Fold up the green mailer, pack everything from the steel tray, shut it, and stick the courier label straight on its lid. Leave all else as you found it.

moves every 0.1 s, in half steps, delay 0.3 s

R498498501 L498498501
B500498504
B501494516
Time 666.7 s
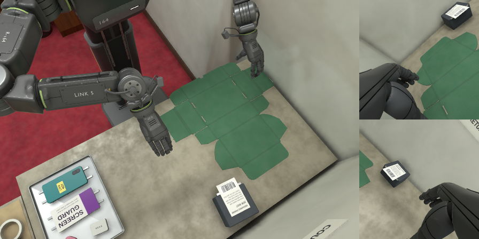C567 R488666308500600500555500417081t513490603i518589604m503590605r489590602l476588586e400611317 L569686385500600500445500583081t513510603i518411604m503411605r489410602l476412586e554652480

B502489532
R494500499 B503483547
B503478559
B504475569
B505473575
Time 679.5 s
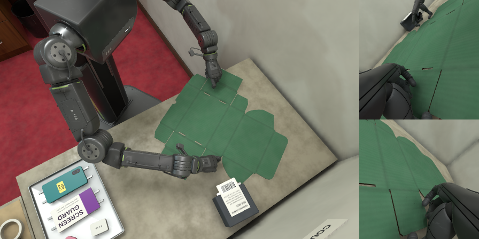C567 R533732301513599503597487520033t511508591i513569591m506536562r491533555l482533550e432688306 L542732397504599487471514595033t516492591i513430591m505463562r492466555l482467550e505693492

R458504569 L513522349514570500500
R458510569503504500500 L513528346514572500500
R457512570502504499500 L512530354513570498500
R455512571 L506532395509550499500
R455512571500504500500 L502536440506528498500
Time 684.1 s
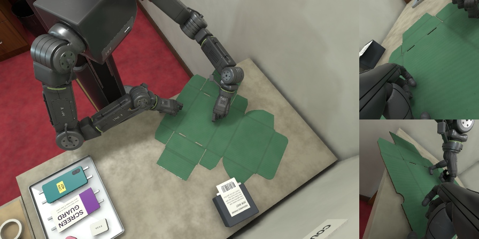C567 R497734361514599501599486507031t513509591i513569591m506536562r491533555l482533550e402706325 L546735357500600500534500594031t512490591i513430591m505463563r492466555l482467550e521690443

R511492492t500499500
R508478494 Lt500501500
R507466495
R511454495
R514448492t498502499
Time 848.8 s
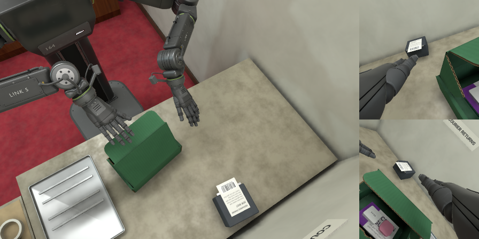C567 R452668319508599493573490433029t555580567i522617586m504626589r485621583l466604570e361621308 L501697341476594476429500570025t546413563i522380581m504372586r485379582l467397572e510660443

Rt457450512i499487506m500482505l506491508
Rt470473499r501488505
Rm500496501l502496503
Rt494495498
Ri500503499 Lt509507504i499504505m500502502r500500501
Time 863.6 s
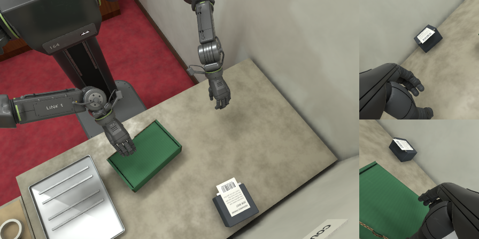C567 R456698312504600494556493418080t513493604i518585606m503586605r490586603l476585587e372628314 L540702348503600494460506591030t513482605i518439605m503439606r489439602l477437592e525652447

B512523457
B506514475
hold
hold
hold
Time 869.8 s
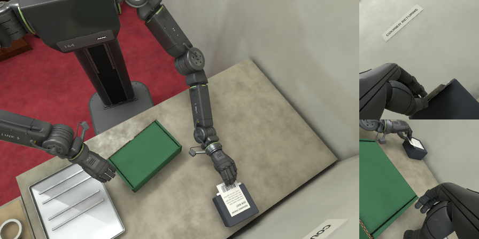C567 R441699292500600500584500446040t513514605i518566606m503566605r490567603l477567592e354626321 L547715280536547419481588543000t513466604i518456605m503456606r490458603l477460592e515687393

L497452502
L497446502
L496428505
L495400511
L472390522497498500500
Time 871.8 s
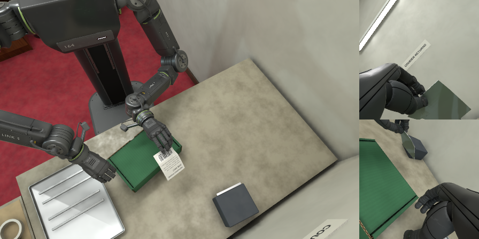C567 R441699291500600500584500446040t513514605i518566606m503566605r490567603l477567592e354626321 L485690306554547430471588537000t513464604i519456605m503457605r490461601l477460592e489711409

L472500512500496500500
hold
hold
hold
hold
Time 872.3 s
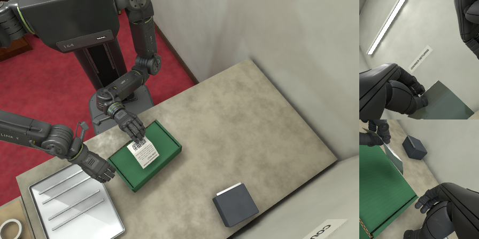C567 R440699291500600500584500446040t513514605i518566606m503566605r490567603l477567592e354626321 L467690313559547435468588535000t513464604i519456605m503457605r490461601l477460592e471715413

hold
L502500503
hold
L503500505
hold
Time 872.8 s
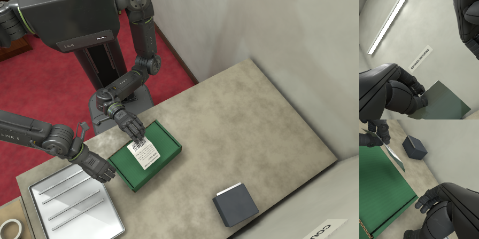C567 R440699291500600500584500446040t513514605i518566606m503566605r490567603l477567592e354626321 L467691313559547435468588535000t513464604i519456605m503457605r490461601l477460592e471715413

hold
hold
R512502504498486501500t500503500i500497500m500497500r500497499l500499500 L505512504504502495500
R524504503496470501500t500509500i500491500m500492500r500491499l500494500 L508526504507504493500
R534506503494460499500t500512500i500487500m500488500r500488500l500490500 L506538505507506493500
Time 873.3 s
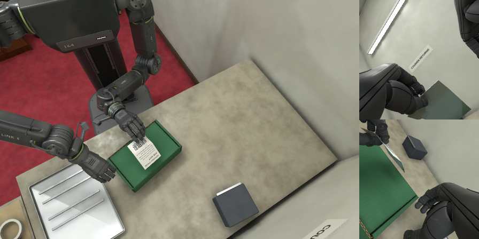C567 R440699291500600500584500446040t513514605i518566606m503566605r490567603l477567592e354626321 L468691314559547435468588535000t513464604i519456605m503457605r490461601l477460592e471715413

R537508503494456499500t500502500i500498500m500499500r500493500l500493500 L501542509505504497500
R537508503494456499500t500508498i500495498m500498499r500494500l500492499 L494542512506502501500
R535508504493454500500t500503500i500496500m500496500l500498499 L489542515506500505500
R534508503493454500500t500504499i500495499m500497500r500497500l500497500 L487540516509500509500
R534508503493454500500t501508498i499494499m500497500 L487534516510500510500
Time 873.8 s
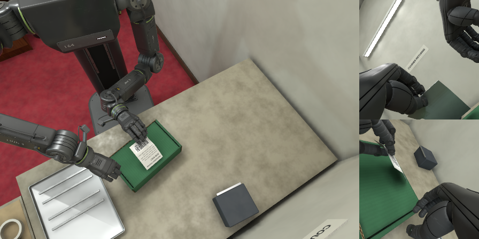C567 R447701291500600497595499469023t513522604i518557605m503559605r490556602l477558592e358630320 L468698314559548435472588539000t513464604i519456605m503457605r490461601l477460592e474716416

R534508503493454500500t500501500i500499500m500497500l500498500 L489530513511500509500
R534508503493454500500t500502500i500499500m500498500 L491526511510500507500
R535508504494456499500t499496501i500502501 L493522507506500505500
R534508503494456499500t500502500i500499500m500499500e547536501 L497516507
R534508503493456500500t500508498i500496499m500498499
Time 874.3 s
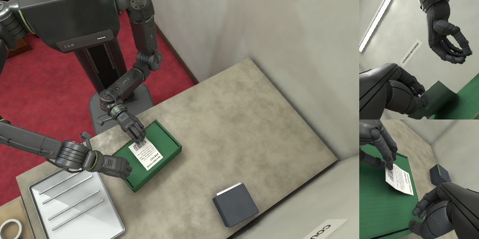C567 R454703291502600492600498503011t513528604i518551605m503553605r490553602l477554592e364640319 L466706317556556439467583545000t513464604i519456605m503457605r490461601l477460592e471716420

R536508502493454500500t500499501i500501500m500499500 L500504503
R536508502493454500500 L500500503
R534508503493458500500i500503501 Lt499486494i498510496m501508496
R522504504494470499500
hold
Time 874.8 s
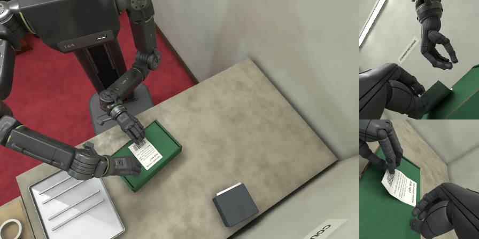C567 R461705291505599489594499535010t513529604i518551605m503552605r490553602l477554592e375647320 L465708318555557439466582546000t513464604i519456605m503457605r490461601l477460592e471717421

R502498503
hold
hold
R525506524
R547516545
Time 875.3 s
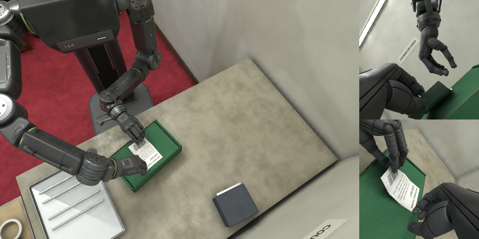C567 R464705291507599488588500547012t513527605i518552605m503552605r490553602l477554592e380649321 L465708318555557439466582546000t512465604i518456605m503457606r490461601l477460592e471717421

R557530555
R548540547e538516512
R528538529
R512528514
R503514505
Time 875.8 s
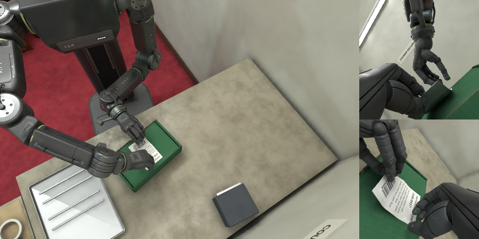C567 R472710298506599488588500547012t513527605i518552605m503552605r490553602l477554592e385651322 L465708318555557439466582546000t512465604i518456605m503457606r490461601l477460592e471717421

R500510503
hold
Ri500503500
Ri500503501
Rt500500499
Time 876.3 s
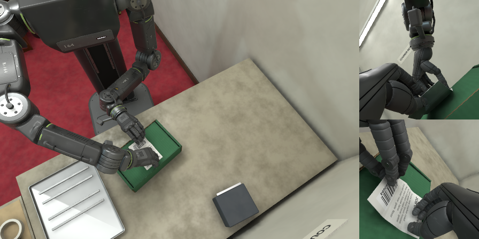C567 R474713300507599488588500547012t513526605i517550605m503552605r490553602l477554592e387652323 L465708318555557439466582546000t512465604i518456605m503457606r490461601l477460592e471716421

Ri501503501
Rt500501499
Rt500501500i501504501 L500498500t500493497i499505498m501504498
R496508501i500504501 L502498499t499500500i500501500m500501500
Rt500504499i500500501m500499499 L503496498t500501500i500499500m500499500r500499500l500499500
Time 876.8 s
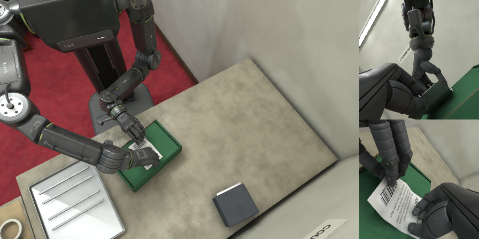C567 R474713300507599488588500547012t513526604i518550604m503552605r490553602l477554592e387652323 L465708318555557439466582546000t512465604i518456605m503457606r490461601l477460592e471717421

Rt501508498i500498500m500498499 L505496497t500501500i500498500m500498500r500498500l500498500
Rt501507498 L505496497t500502500i500497500m500497500r500497500l500497500
Rt500497501i500503501m500501501 L505496497t500503500i500497500m500497500r500496500l500496500
Rm500502501 L503496498t499510500i500492500m500491500r500491500l499487501
Ri500505502 L503496498t499516499i500488500m500490499r500483501l500485500
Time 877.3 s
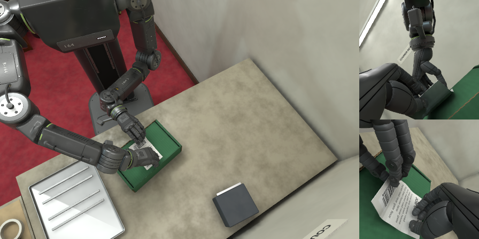C567 R474713300507599488588499547004t513533603i517549604m503550604r490553602l477554592e387653323 L466708317555557439466582546000t513466604i517454605m503455606r490459601l477458592e471716420

R497508500 L502498499t499517499m500489499l500488500
Ri501505501 Lt499514499
Ri501505501 Ll500495500
hold
Ri501506502 L498498504t499501500
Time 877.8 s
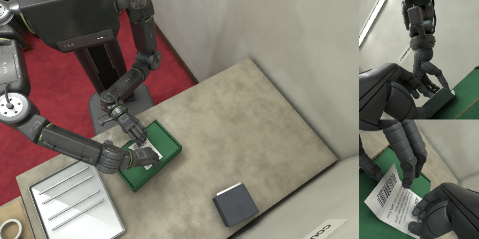C567 R474713300507599488588499547011t513527604i517550605m503552605r490553602l477554592e387653323 L466707317555557439466582546030t513484604i518442605m503442605r490442602l477443592e471716420

Rt500499501 L495498506t499499501
L491498511t499497501
Ri501507502 L489498513t499497501
Rt499498500 L489498515t499497500
L487498516t499498500
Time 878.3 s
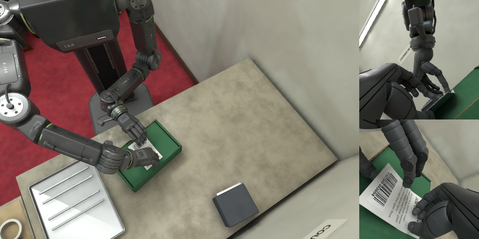C567 R474713300507599488588499547011t513527604i518550605m503552605r490553602l477554592e387652323 L466707317556557439466582546032t513486604i518441605m503441605r490441602l477439592e471716420

Ri500508502 L486496518t499497500
Rt499498500 L484496519t500497500
L481496521e477502519
R498510501 L479496525e469502525
Ri501509502 L482496520e470502524
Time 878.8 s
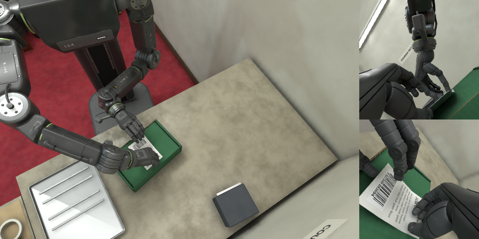C567 R474713300507599488588499547013t512526604i518551605m503552605r490553602l477554592e387653323 L463707320555557439466582546027t512481604i518441605m503441605r490441602l477439592e470717422

L489498513
hold
Rt500500501i501509502 L501500502
Ri501510502
Rt500501500
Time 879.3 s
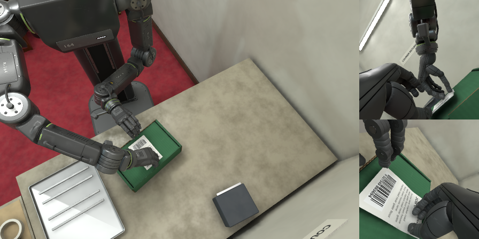C567 R474713300507599488588499547013t512525604i518551605m503552605r490553602l477554592e387653323 L460706324555557439466582546027t512480604i518441605m503441605r490441602l477439592e465717426

Rt501500500
Ri501509502
Rt501500500
L503502500
hold
Ri500510503
hold
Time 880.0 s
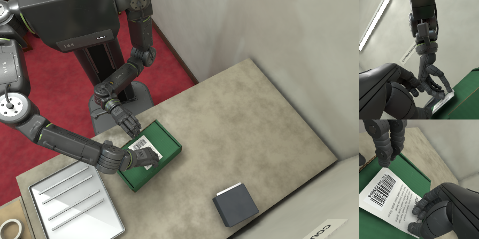C567 R474713300507599488588499547013t512526605i518552605m503552605r490553602l477554592e387652323 L460706324555557439466582546027t512480604i518441605m503441605r490441602l477439592e465717426

Rt501501500
hold
R500508503 L499496506t501503500i500497500m501497500r500496500l500497500
R500496507 L488484531t501509500i500491500m501492500r500491500l500491499
R499482516 L478470562t500514500i500486500m500486500r500486500l500486499e475500552
R486480532t500499500i501511501 L495464587t500514500i500486500m500486500r500487500e479498581
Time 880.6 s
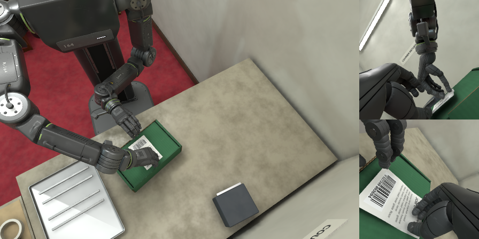C567 R474712300507599488588499547012t513527605i517551606m503552605r490553602l477554592e387653323 L460706324555557439466582546027t512480604i518441605m503441605r490441602l477439592e465717426

R468484545i501502500 L524464599m500491500r500491500
R463508541i500493498 L550468602
R475524527i500491498 L562472601
R491528511 L566472600e547472604
R499514506 L563474595500498500500e534464606
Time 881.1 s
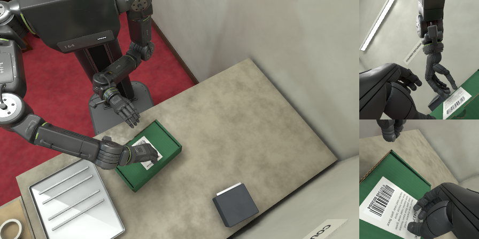C567 R471710305507599488588500547018t513526605i518561607m503552605r490553602l477554592e380649321 L461701338555557439466582547059t513496605i518425605m503425605r490425602l477425591e465716442

R496492505 L544480569e517470579
R487478509
R473476527
R457486543e454470491
R461510542
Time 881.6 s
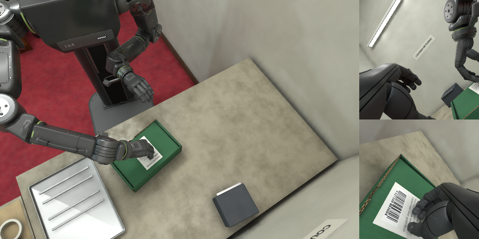C567 R469713308507599488588500547013t513526605i518552605m503552605r490553602l477554592e378650320 L472695356555558439466582547060t513497604i518424605m504425605r490424602l477425591e472711460

R474526529
R489528513
R497516507
hold
hold
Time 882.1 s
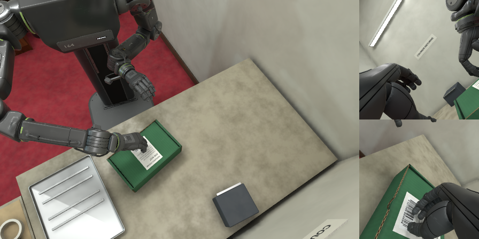C567 R463713314507599488588500547013t513526605i518552605m503552605r490553602l477554592e372647319 L473695357555557440466582546060t513497604i518424605m504425605r490424602l477425591e472711460

Rt500501500i500501501
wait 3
Ri500502501
Ri500503501
hold
hold
R491468501t500495500i501509500m500505500r500505500l500505500
R482432506t500489500i501516500m500510500r500509500l500510500
R453416516t500484500i501519499m500513500r500511500l500513500e445444495
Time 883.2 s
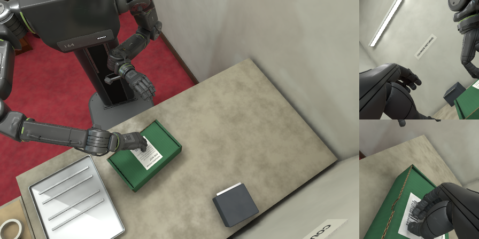C567 R463713315507599488588499547012t513527605i517551605m503552605r490553602l477554592e371648319 L473695357555557440466582546060t513497604i518424605m504425605r490424602l477425591e472711460

R422430528t500485500m500514500r500513500l500512500e420444501 L498498504
R396454537i500506500r500510500
R386466540r500507500l501504500
R383472542l500502500
R383474542l500502500
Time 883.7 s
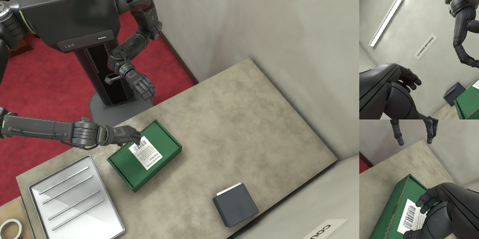C567 R452701318507599487588500547048t513510605i518571605m503569605r490568602l477569592e359638319 L473695357555557440466582546060t513497604i518424605m504425605r490424602l477425591e472711460

R383474542e384484541
R389476540l500501500e390486546
R422484528
R458492517 L500500503
hold
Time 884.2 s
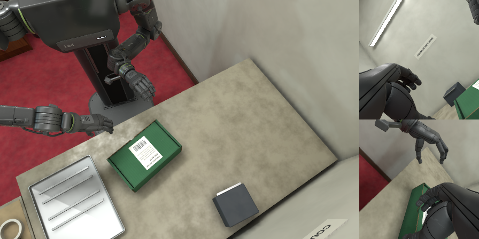C567 R428695326507599487588500547051t513508605i518571605m503570605r490571602l477572592e334634326 L473695356555557440466582546060t513497604i518424605m504425605r490424602l477425591e472711460

hold
hold
hold
hold
hold
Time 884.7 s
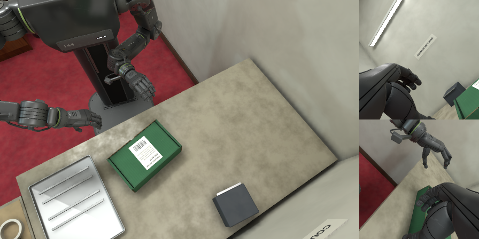C567 R423694328507599488588500547051t513508605i518571605m503570605r490571602l477573592e329634329 L473695356555557440466582546060t513497604i518424605m504425605r490424602l477425591e472710460

hold
hold
hold
hold
hold
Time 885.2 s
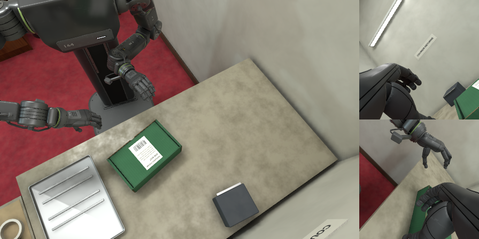C567 R423694328507599488588500547051t513508605i518571605m503570605r490571602l477573592e329634329 L473695357555557440466582546060t513497604i518424605m504425605r490424602l477425591e472710460

hold
hold
hold
hold
hold
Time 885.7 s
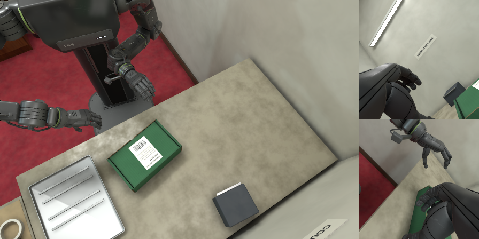C567 R423694328507599488588500547051t513508605i518571605m503570605r490571602l477573592e329634329 L473695357555557440466582546060t513497604i518424605m504425605r490424602l477425591e472710460

done
